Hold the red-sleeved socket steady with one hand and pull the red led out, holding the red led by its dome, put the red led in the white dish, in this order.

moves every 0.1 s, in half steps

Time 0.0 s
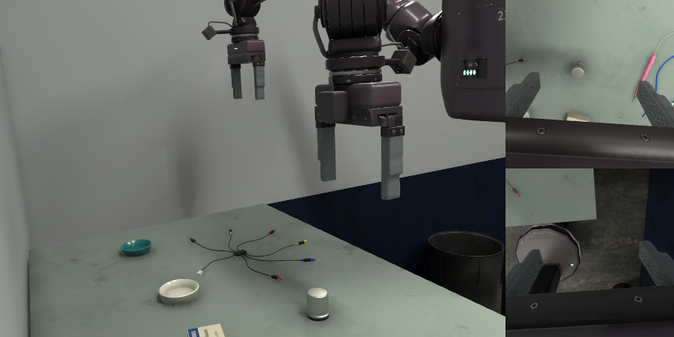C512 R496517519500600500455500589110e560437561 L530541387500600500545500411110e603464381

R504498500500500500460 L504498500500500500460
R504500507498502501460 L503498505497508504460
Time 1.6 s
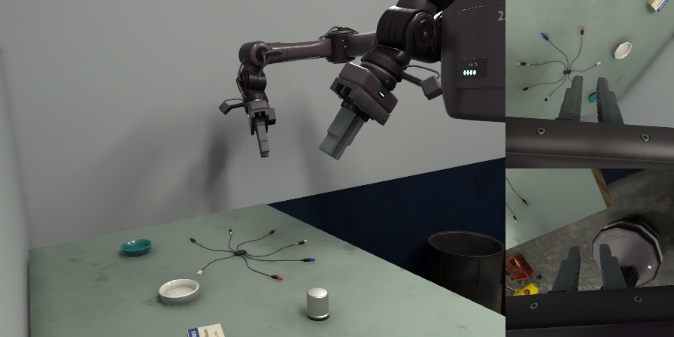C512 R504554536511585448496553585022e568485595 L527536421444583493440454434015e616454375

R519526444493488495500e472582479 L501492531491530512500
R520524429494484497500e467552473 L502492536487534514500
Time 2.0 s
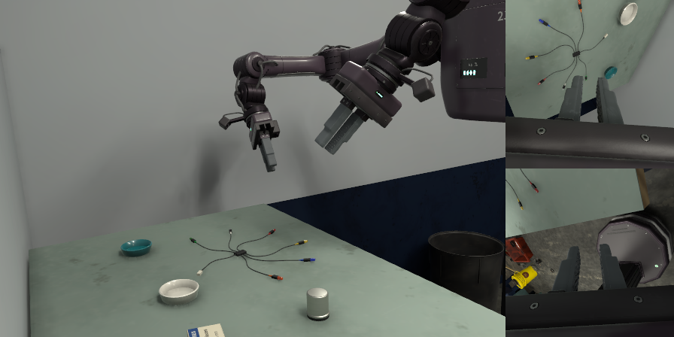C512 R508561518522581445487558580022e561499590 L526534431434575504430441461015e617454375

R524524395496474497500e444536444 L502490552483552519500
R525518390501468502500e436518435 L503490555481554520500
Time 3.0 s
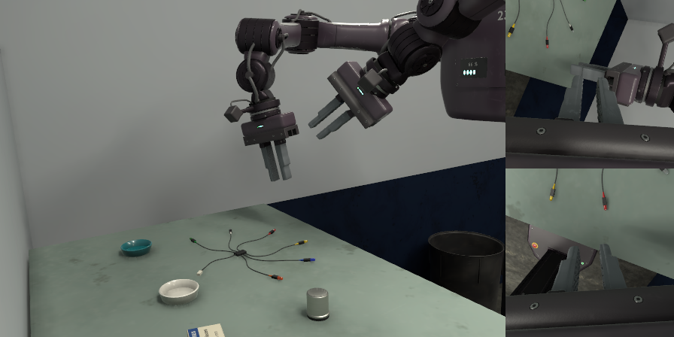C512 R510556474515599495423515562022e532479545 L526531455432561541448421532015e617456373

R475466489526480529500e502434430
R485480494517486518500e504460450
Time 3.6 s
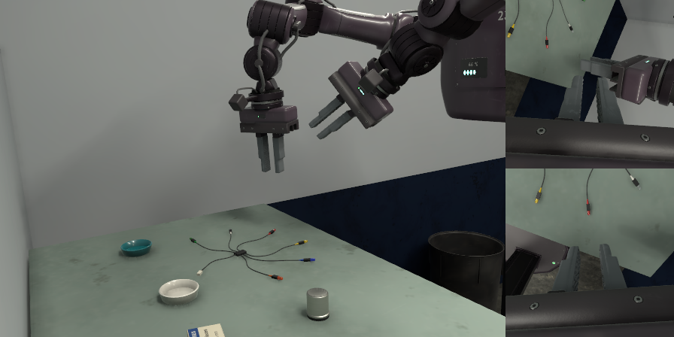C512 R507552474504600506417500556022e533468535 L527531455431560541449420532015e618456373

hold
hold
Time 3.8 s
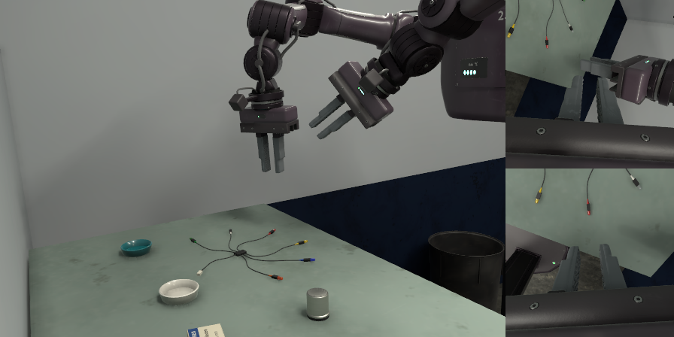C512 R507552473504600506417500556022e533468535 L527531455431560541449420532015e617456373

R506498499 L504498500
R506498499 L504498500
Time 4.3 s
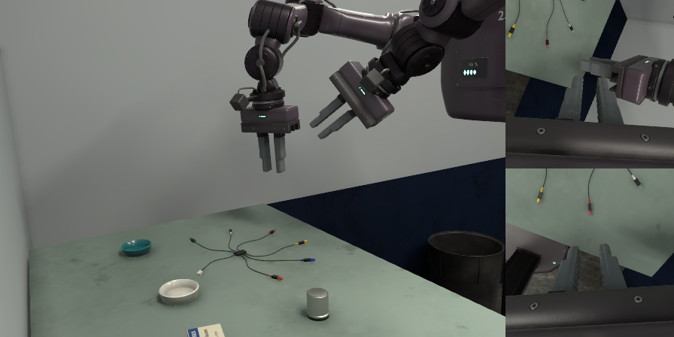C512 R507552473504600506417500556022e533468535 L527531455431560540449420532015e618456373

R503510501e499512494 L502510499e498512501
R503526501e499528494 L503526501e498528501
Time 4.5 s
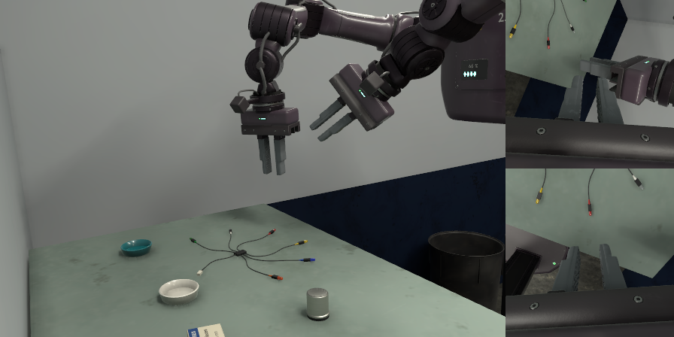C512 R507554473504600506417500556022e533469535 L527533454431560540449420532015e618457373

R503540501e499542494 L503540501e498542501
R502550499e499548494 L503548501e496550500
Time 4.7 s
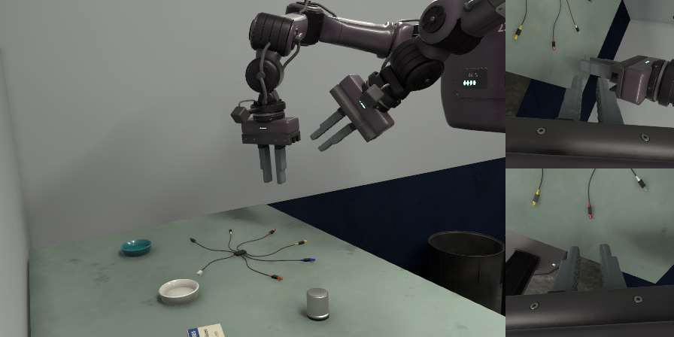C512 R507560473504600506417500556022e533474535 L527538455431560540449420532015e618461373

R502550499e499550494 L503550501e495550498
R503542501e499544494 L503542501e497544499
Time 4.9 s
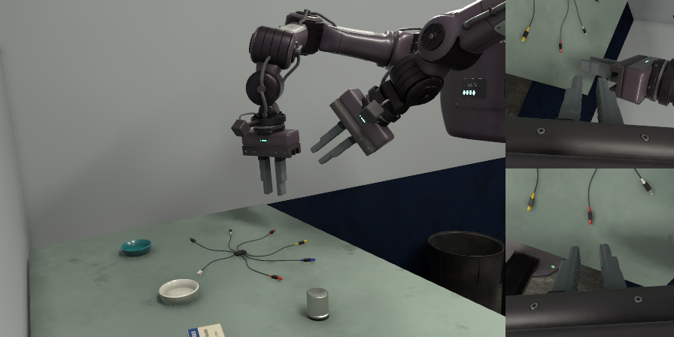C512 R507564473504600506417500556022e533479535 L527542455431560541449420532015e617467373

R503538501e500540496 L503538501e498542501
R503540501e499544494 L504540500e498544501
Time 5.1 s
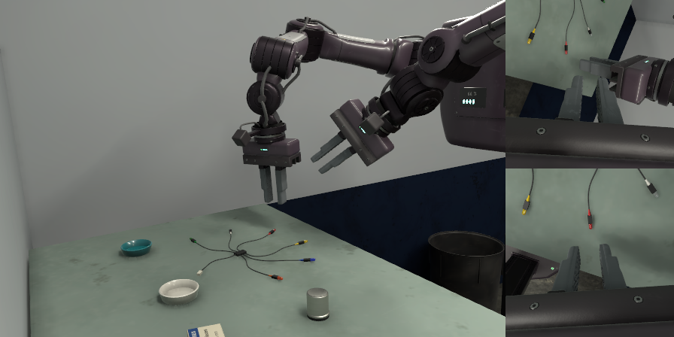C512 R507570473504600506417500556022e533484535 L527548455431560540449420532015e617471373

R503538501e499544494 L503538501e499544498
R503536501e500542496 L502536499e500542500
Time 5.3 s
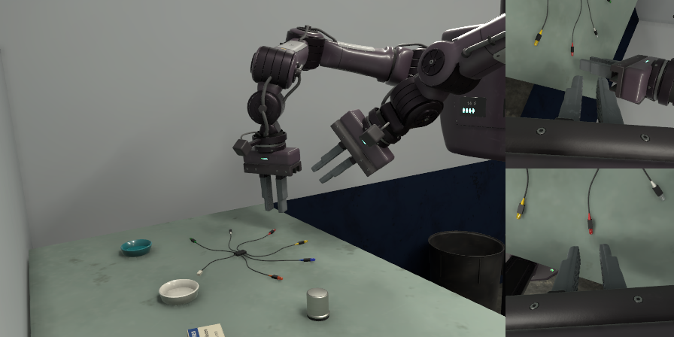C512 R507574473504600506417500556022e533488535 L527553455431560541449420532015e617476373

R503528501e502538495 L502528499e503536501
R503514501 L503514501e503522501
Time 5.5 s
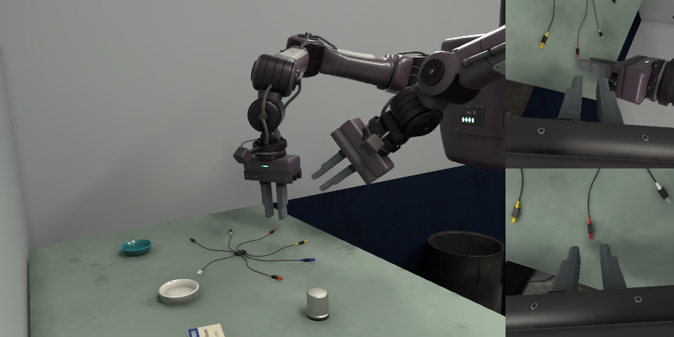C512 R507578473504600506417500556022e533493535 L527556455431560541449420532015e618480373

hold
hold
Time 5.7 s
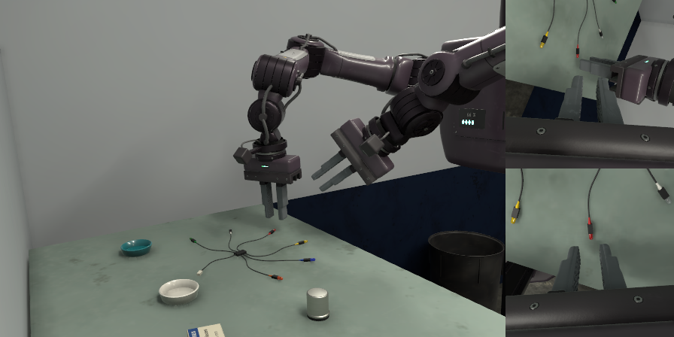C512 R507577473504600506417500556022e533493535 L527555455431560541449420532015e618480373

hold
hold
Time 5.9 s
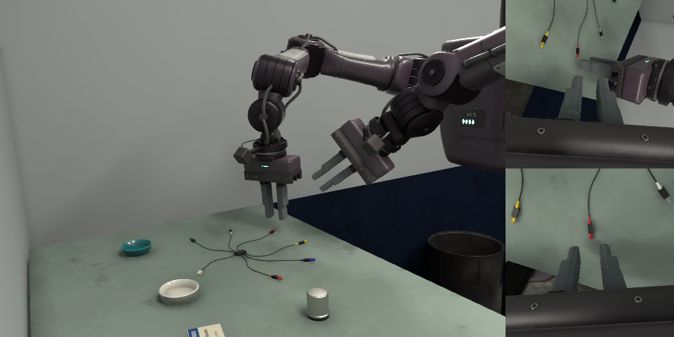C512 R507577473504600506417500556022e533493535 L527555455431560541449420532015e618480373

R502506499500500500495
R501514502e500496491
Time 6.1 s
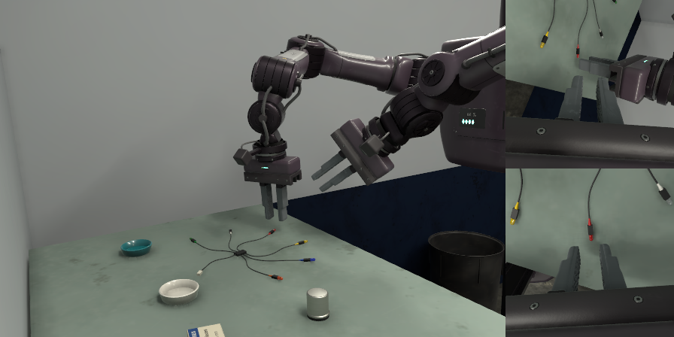C512 R507578473504600506417500556022e533494535 L527556455431560541449420532015e618480373

R501522502e501492490
R500524500e501494486
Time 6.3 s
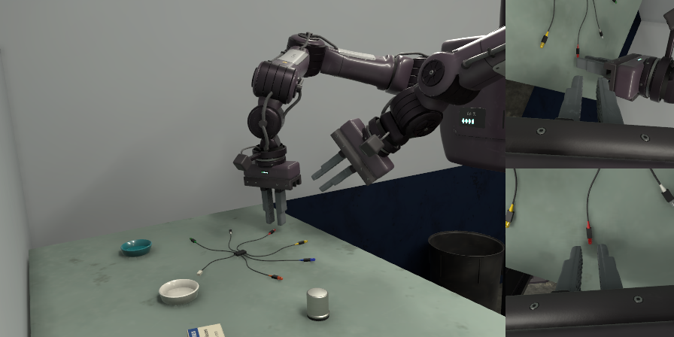C512 R507581473504600506417500556017e533492535 L527556455431560540449420532015e618480373

R500522500e500498488
R500516500e501494490
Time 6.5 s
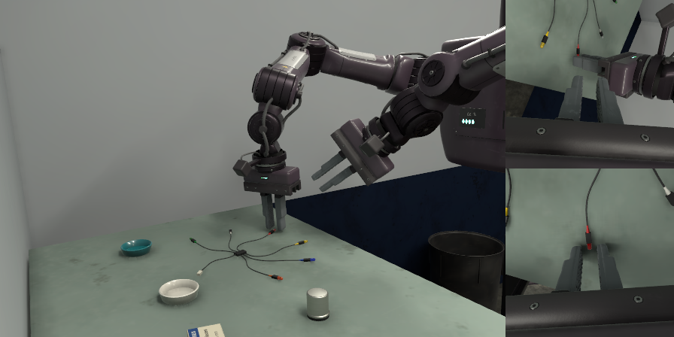C512 R507584473504600506417500556017e533492534 L527556455431560540449420532015e618480373

Re501498493
R503500501
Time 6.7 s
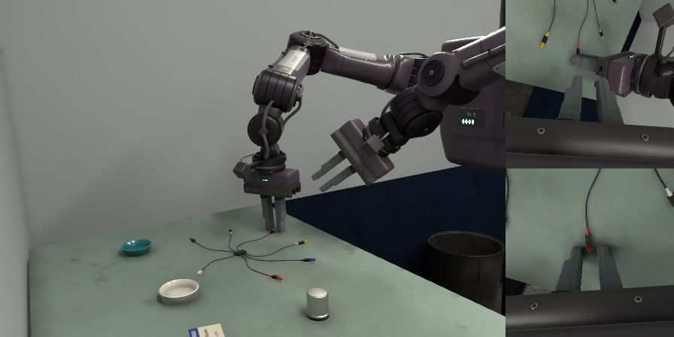C512 R507584473504600506417500556017e533491533 L527556455431560540449420532015e618480373

hold
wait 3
R501498502
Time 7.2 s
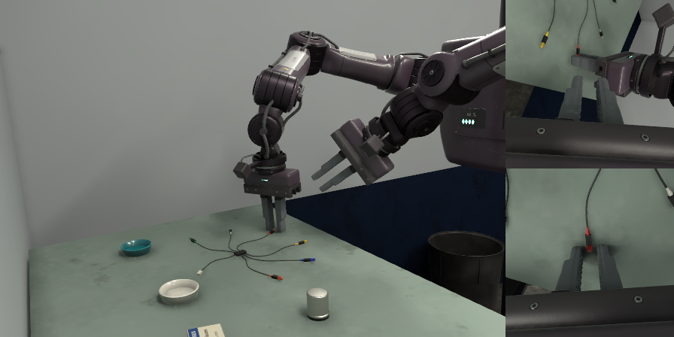C512 R507584473504600506417500556017e533491533 L527556455431560540449420532015e618480373

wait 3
R503498501500500500483
hold
hold
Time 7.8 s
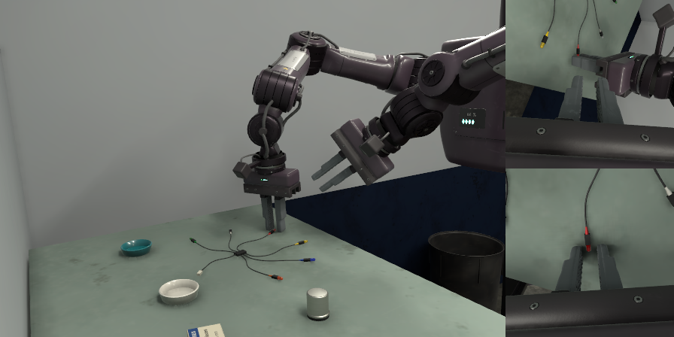C512 R507584474504600506417500556017e533491534 L527556455431560540449420532015e618480373

hold
hold
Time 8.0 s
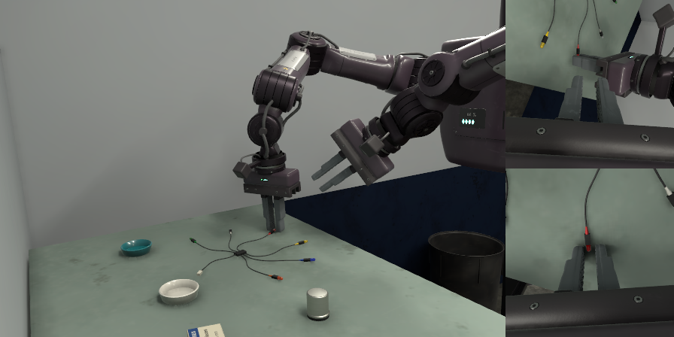C512 R507584474504600506417500556005e533491534 L527556455431560540449420532015e618480373

hold
hold
hold
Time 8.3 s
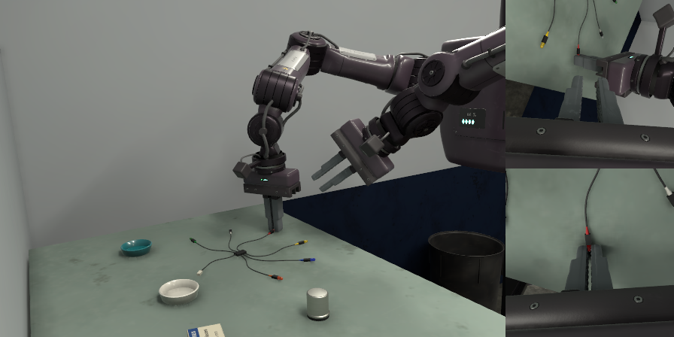C512 R507584474504600506417500556003e533491534 L527556455431560540449420532015e618480373

R502494499 L500500500
R502486499e502490492 L496504505
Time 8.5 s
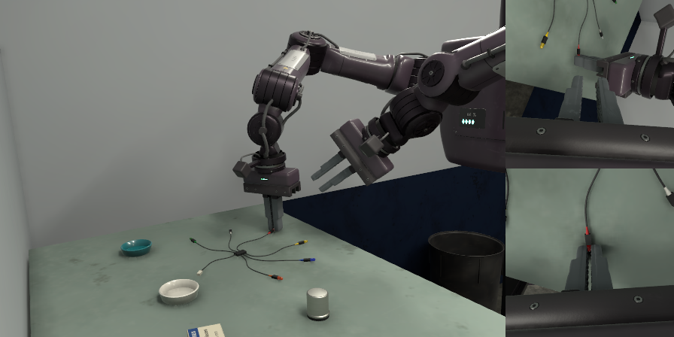C512 R507583474504600506417500556003e533491534 L527556455431560540449420532015e618480373

R503482501495500496500e504484500 L487514510
R503486501487500485500e503492510 L478522514
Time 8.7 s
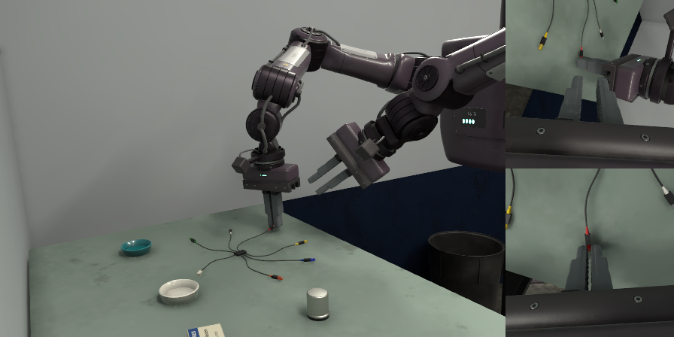C512 R507582473506600505417502556003e534489534 L525557456431560541449420532015e615481374

R501490502480498477500 L473526517
R501492502478498473500 L471530521
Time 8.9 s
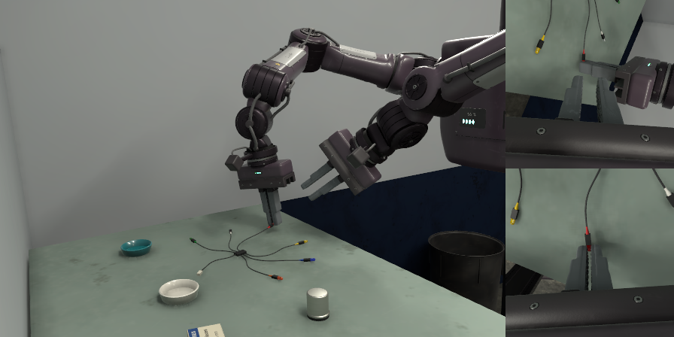C512 R507581473514599498418513555003e534490537 L522560457431560540449420532015e612483376

R503494501477500472500 L469530522
R503494498477500472500 L470530519500500500500
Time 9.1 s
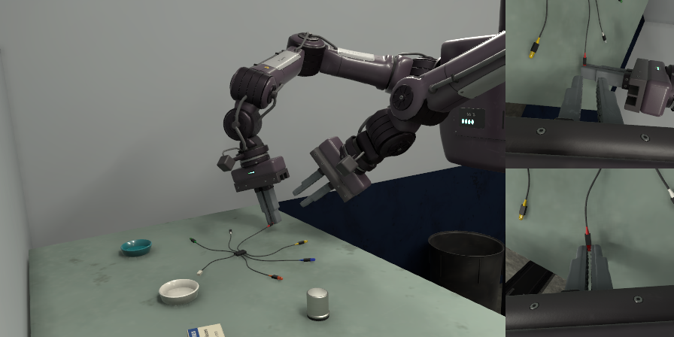C512 R506580474528595487421531553003e534492539 L517565460432561541449420532015e607486379

R502494499475500472500 L469530518
R504494500475498472500 L470530519
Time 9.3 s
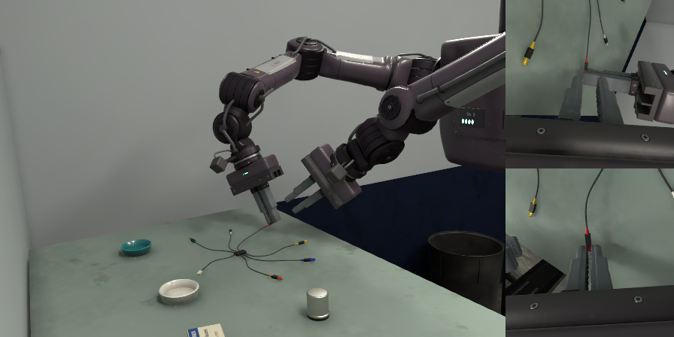C512 R506580473535591480423540550003e533494540 L514568462432561541448421532015e603488381

R504494500478498473500 L471530518
R502494499482500476500 L473528517e471522526
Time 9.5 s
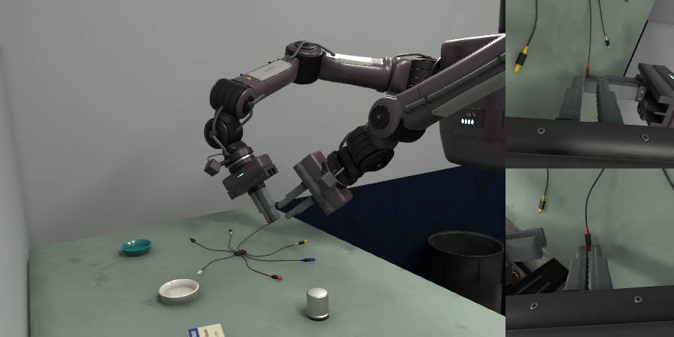C512 R506579474547584472429555544003e532497540 L510572465432561541448421532015e600491384

R502494499487500485500 L477522513e476518523
R504496500494500494500 L487514510e484514516
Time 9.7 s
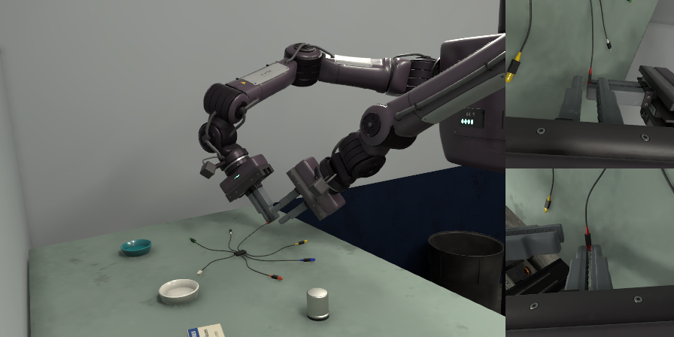C512 R506579474551580468432560542003e532498539 L507575466432561541448421532015e597493387

L496506505
L500500500
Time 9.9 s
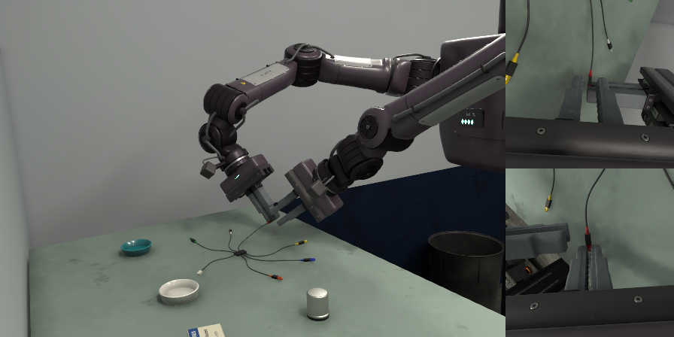C512 R506579474551580468432560542003e532498539 L507575467432561540449420532015e596494388

hold
hold
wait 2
